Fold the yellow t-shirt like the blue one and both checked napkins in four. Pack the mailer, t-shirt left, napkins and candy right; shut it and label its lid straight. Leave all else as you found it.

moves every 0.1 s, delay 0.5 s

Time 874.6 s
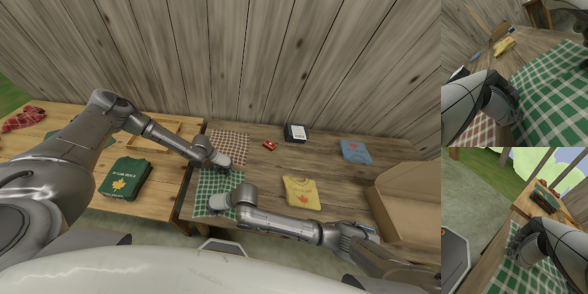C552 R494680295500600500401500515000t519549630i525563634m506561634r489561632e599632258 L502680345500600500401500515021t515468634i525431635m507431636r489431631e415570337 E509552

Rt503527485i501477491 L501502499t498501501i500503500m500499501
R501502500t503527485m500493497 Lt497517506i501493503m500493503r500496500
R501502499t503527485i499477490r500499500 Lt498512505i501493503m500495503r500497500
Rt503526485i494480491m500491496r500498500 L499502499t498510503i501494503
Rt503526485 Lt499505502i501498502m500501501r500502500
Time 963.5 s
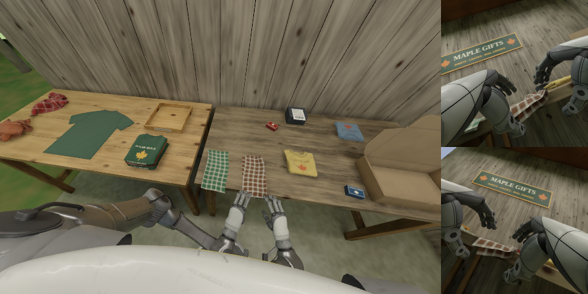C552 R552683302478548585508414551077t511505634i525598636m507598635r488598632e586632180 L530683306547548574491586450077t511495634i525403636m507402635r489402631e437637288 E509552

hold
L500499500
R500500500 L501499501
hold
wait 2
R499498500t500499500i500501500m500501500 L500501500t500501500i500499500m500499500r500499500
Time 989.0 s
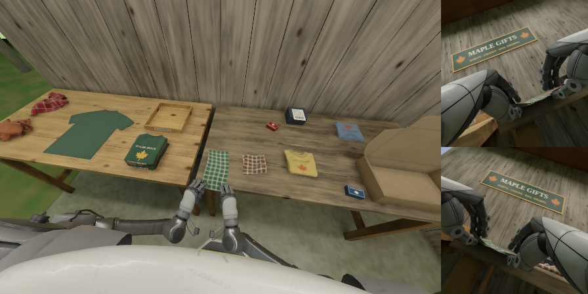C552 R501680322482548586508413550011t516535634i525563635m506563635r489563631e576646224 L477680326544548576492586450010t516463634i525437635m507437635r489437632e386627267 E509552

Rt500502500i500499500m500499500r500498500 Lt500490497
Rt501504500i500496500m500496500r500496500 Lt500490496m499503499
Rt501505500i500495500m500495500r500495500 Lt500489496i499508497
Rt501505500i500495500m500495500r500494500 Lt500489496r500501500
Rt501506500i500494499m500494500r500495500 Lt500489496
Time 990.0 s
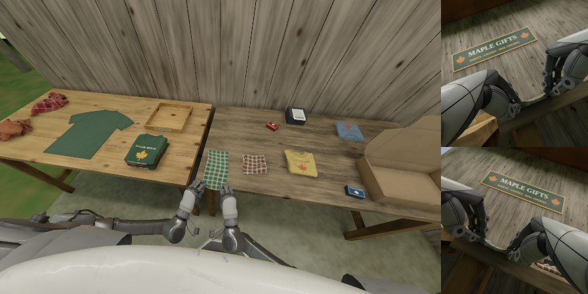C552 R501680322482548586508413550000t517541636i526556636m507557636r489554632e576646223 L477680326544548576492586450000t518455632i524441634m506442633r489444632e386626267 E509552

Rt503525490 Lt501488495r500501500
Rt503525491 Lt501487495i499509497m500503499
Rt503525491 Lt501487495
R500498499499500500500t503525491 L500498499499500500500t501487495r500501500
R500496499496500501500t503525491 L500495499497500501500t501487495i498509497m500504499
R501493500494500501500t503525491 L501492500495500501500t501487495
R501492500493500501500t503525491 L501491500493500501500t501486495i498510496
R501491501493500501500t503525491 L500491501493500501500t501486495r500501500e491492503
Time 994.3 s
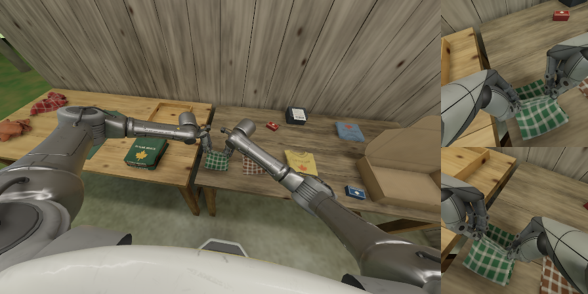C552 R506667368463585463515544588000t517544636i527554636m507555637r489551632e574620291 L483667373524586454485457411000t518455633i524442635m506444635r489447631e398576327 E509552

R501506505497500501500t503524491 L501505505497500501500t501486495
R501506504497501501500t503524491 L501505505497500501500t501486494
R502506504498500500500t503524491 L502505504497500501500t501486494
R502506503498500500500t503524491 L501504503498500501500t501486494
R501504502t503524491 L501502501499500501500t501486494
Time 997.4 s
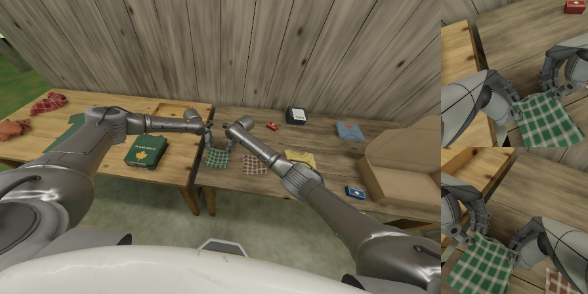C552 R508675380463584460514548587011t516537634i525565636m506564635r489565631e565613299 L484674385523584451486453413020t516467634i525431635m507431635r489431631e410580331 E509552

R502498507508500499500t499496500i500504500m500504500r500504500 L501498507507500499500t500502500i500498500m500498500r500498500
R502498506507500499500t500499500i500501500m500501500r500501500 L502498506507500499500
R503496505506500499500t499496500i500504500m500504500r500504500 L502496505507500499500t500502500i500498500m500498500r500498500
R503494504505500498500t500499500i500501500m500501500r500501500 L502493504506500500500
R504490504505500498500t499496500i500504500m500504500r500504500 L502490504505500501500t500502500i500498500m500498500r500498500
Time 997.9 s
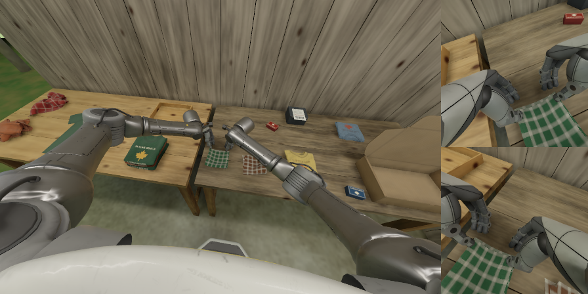C552 R509675385465589472515535593020t516532634i525569636m506569635r489569631e567615297 L485674390525589463485465407026t515471634i525428635m507428635r489428631e408581330 E509552

R504485504504500498500t500499500i500501500m500501500r500501500 L502487503504500501500
R506482504504500498500t499496500i500503500m500504500r500504500 L502483503504500501500t500502500i500498500m500498500r500498500
R505481503504499498500e507494505 L501483503504500501500
R504488501i500502500 L501489501503500500500
hold
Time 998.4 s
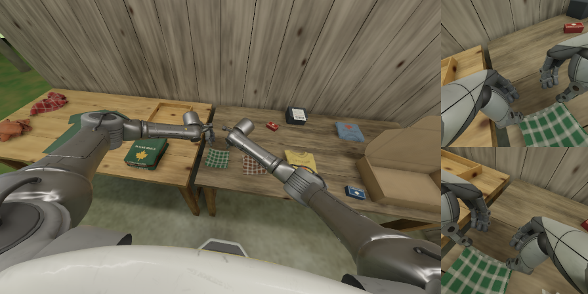C552 R510674389467593482515523596027t515529634i525573636m506572635r489573632e568616296 L485672394526593473485477404031t515473634i525426635m507426635r489425631e407583328 E509552

hold
L501499499
R502499498t500499500i500501500m500501500r500501500 L501499498t500502500i500499500m500499500r500499500
R509499491501500499500 L503499493501500501500
R516499484502500498500 L505499487502501502500i500499500r500499500
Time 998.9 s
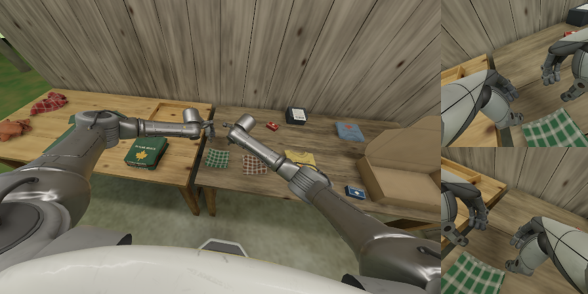C552 R512666392471595488515517597035t514525634i525576636m506577635r489577632e572614297 L486666396525595479485483403035t514475634i525424635m507423635r489423632e404581328 E509552

R522499478502500497500t500498500i500502500m500501500r500501500 L507498483503501503500t500501500i500498500m500498500r500498500e500502499
R524499476502500496500t500499500i500501500 L508498481503500503500t500501500
R526499475502500496500t500497500i500502500m500502500r500502500 L508499481504500504500t500502500i500498500m500498500r500498500
R527500474502499495500t500499500i500501500m500501500r500501500 L508500480504500504500
R528500474502499495500t500497500i500503500m500503500r500503500e527506481 L508501480504501504500t500502500i500498500m500498500r500498500
R527501474502500495500t500499500i500501500m500501500r500501500e526504481 L508502480504501505500i500499500r500499500
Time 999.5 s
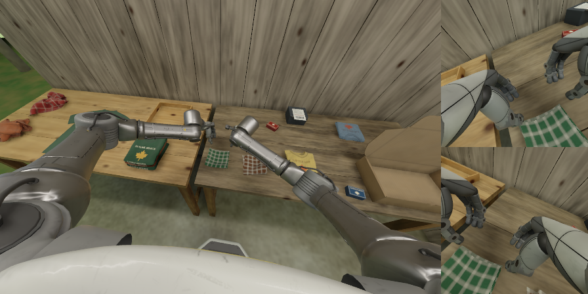C552 R517666387473596490516515598037t514524634i525577636m507578635r489578632e576616294 L487666393523595481484484402038t514477634i525422635m507422635r489422632e404582327 E509552

R525501474502500494500t500497500i500503500m500503500r500503500 L508502480504501505500t500503500i500498500m500498500r500498500
R523501476503499494500t500499500i500501500m500501500r500501500 L507502481505501505500t500502500i500499500r500499500
R520501479503499494500t500497500i500503500m500503500r500503500 L506503483505500505500t500503500i500497500m500497500r500497500
R517502482503499493500t500499500i500501500m500501500r500501500 L506503486505500505500t500501500i500499500m500499500r500499500
R513502486503500494500t500497500i500502500m500502500r500503500 L505503489504501505500t500502500i500497500m500498500r500497500
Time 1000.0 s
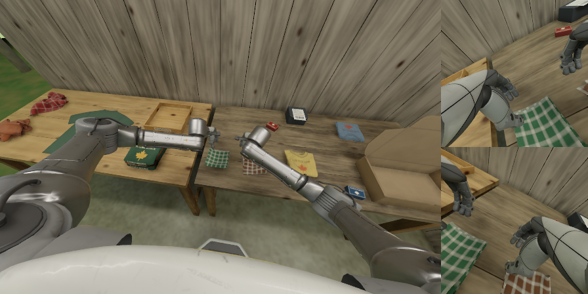C552 R531666375481598494516509598043t514521634i525581636m507581636r489581632e590622283 L490666383516598488485491402043t514479634i525419635m507419635r489419632e402585326 E509552

R509503489502500495500 L503504491504501504500i500498500r500498500e507503502
R506505492 L502506493e505503501
R505507494 L502507494t500501500e504506499
R504509495 L501509495
R503511495 L500510496
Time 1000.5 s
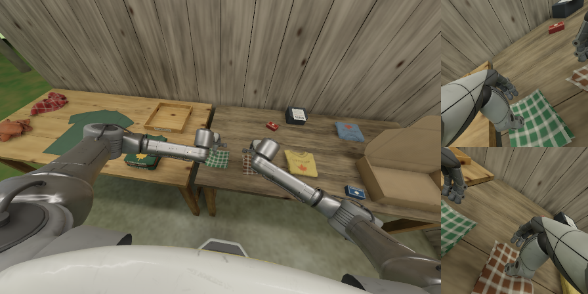C552 R543668364493600500516501599048t513519634i525583636m507583636r489584632e600624272 L494668375506600497485498401049t513482634i525417635m507417635r489416632e404591325 E509552

R502511496 L500510497
R502511497 L501509498
R501510498 L500509498
R500508498 L500508498
R500504499
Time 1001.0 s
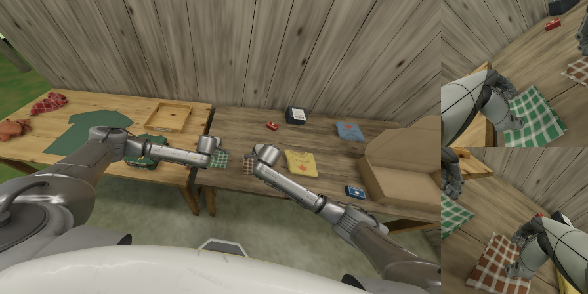C552 R546671360496600501516499599051t513517634i525584636m507584636r489586632e602625267 L494672373504600500484501401051t513483634i525415635m507415635r489414632e406593324 E509552

R500501499 L500500499
hold
hold
hold
hold
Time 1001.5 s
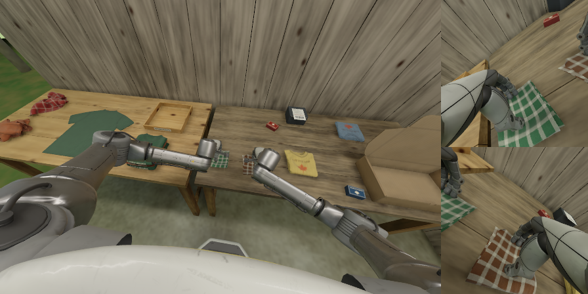C552 R547677359496600501516500599051t513517634i525584636m507584636r489586632e602627265 L495677372504600500484500401052t513483634i525415635m507415635r489414632e408597322 E509552

R499499499 L499498500
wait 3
L500500499
R500500499
R500501499 L500501499
R500501499
hold
R500500499 L500500499
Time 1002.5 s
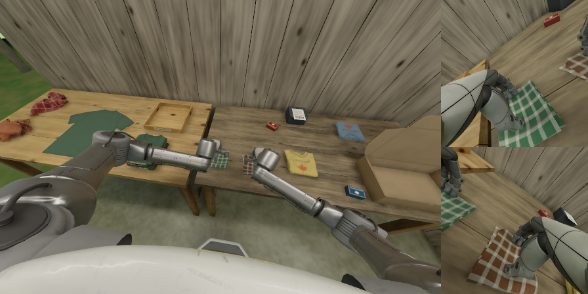C552 R546677360496600501516499599051t513517634i525584636m507584636r489586632e601627265 L494677372504600500484501401052t513483634i525415635m507415635r489414632e407597322 E509552

R500501499
R500501499
L500500499
R500501499
Rm500501500 L500500499
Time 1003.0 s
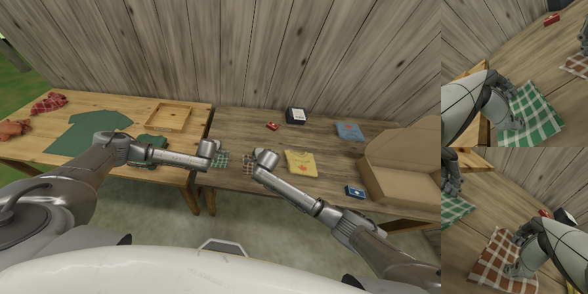C552 R547678360496600501516499599051t513517634i525584636m507584636r489586632e601627265 L494677372504600500484501401052t513483634i525415635m507415635r489414632e408597322 E509552

L500500499
R500501499t500501500i500499500m500499500r500498500 Lt500498500i500501500m500501500r500503500
L500500499t500493499i500503500m500502499r500506500
R500501499m500500501r500497500 Lt500497500m500503500r500503500
R500502499t501508499i499495499m500498500r500494500 L500500499t500495500i500503500r500503500
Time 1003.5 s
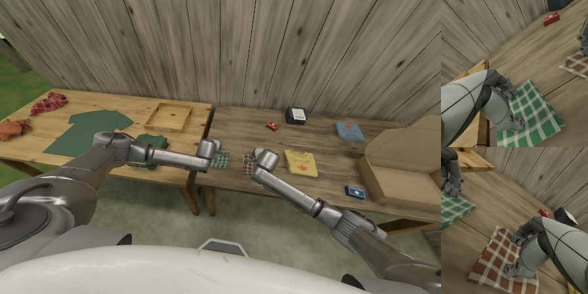C552 R546678360496600501516499599051t513517634i525584636m507584635r489586632e601628265 L494678372504600500484501401052t513483634i525415635m507415635r489414632e408598322 E509552

Rt501515498i499492499m500496499 L500501499t500489498i499506499m499504499r500504500
R500501498500500500500t501520496i499489498m500494499r500496500 Lt500502500i500501500m499500500r500499500
R500501499t501516497i500491499m500493500r500496500 Lt500502500m500500501r500499500
R500501499t500507499r500495500 Lt499506501i500499501m500500501r500498500
R500501499t499499501m500496500r500495500
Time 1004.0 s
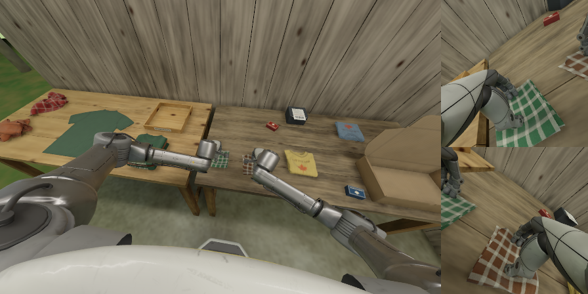C552 R547679360496600502516499599050t513517634i525583636m506584635r489583632e601628265 L494678372504600500484501401045t514479634i525418635m507418635r489419632e408598322 E509552

Rt498496502r500495500 L499501499
R500502499t498495502i500501501m500498501r500496500
Rt499495501m500498501r500497500
Rt499496501i500502501m500499501r500499500 Lt500498500i500502500r500503500
R500502498t499494501i500504501m500501501r500504500 Lt500493499i500504499m500502500r500506500
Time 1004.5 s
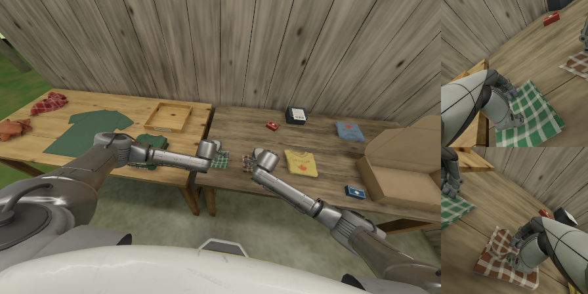C552 R546679360496600502516499599020t517538631i524571634m506577634r489575632e601628265 L494679372504600500484501401042t514478634i525420636m506419635r489419632e408598322 E509552

Rt498492501i501506501m500503501r500508500 Lt501488498i500507498m500503499r500506500
Rt498491501i501507501m500503501r500508500 Lt501489498i500507499m500504499r500504500
R500501499t499492501i501506500m500503501 L500501499t500495499i500503500r500503500
Rt499493501i500506500m500503501 Lt498509501i500494501m500499501r500495500
R500499499500500500500t499494501m500503501 L500499499t498510502m500498502
Rt499495500m500504500 Li500493501
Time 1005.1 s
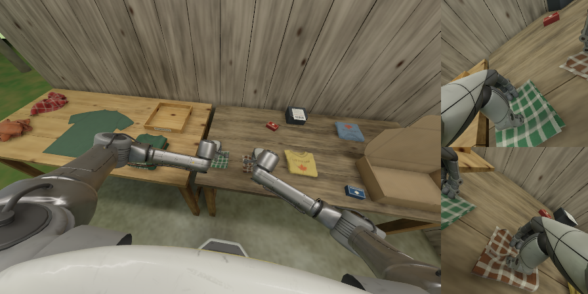C552 R546679360496600502516498599026t516532633i524572635m506575635r489571632e601628265 L494679372504600500484501401039t514476634i525422635m506420635r489422632e408598322 E509552

Ri501500500m500503500 Li500495501
Ri500498500 Lm500498501
R500500500 Li501498500m500497501
Rt500499500i499500500m500502501 Li501499500
Rt500507499i500497499m500499500r500497500
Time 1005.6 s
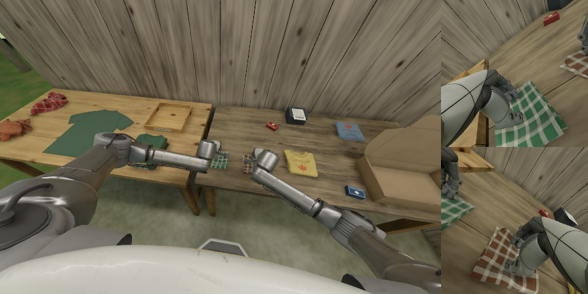C552 R546678360496600502516499599040t514523634i525580635m506578635r489579632e601628265 L494679372504600500484501401035t515474634i525423635m506422635r489422632e408598322 E509552

Rt501515498i500493499m500496500r500496500 Li500501500
Rt502520496i499490498m500495499 Lm501497501
Rt501513497m500495499r500496500
R500499499t499505499i500498500r500498500 Lt500502500i500499500m500496501r500499500
R500497499t498493502i501505501m500502500r500503500 L500498499m500495501
R500496499t497486503i501508502m500504501r500505500 L500497499t500503500m500494501r500498500
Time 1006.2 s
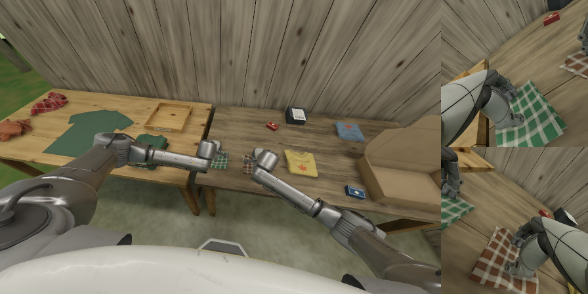C552 R546679360496600502516499599038t514524634i525577635m506579635r489577632e601628265 L494679372504600500484501401040t514477634i525419636m506422635r489421632e408598322 E509552

R500496499t497483502i501511501m500508501r500508500 L500497499
Rt499492501i500504501m500502501r500502500 L500497498t500503500i500498500m500496500r500497500
Rt499494500i500504500m500503500r500504500 Lm500498499
R500499499500499500500t499495500i500504500m500504500r500504500 Lm500501499
Lt500501500
